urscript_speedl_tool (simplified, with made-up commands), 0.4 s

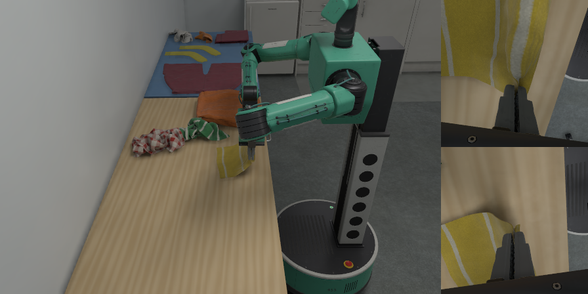R 112 1018 1611, 0 100 0, 100 0 -3, 2. L 108 1019 1406, -1 100 0, 100 1 -3, 2. Base. Camera 1896, -2 57 82, 100 3 0

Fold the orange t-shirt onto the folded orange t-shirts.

right: speedl(in_tool([0.000, 0.058, 0.056, 0.00, 0.00, 0.00]), a=5)
right: rq_move(255)
left: speedl(in_tool([0.000, 0.059, 0.054, 0.00, 0.00, -0.02]), a=5)
left: rq_move(254)
set_base([0.000, 0.000, 0.000])
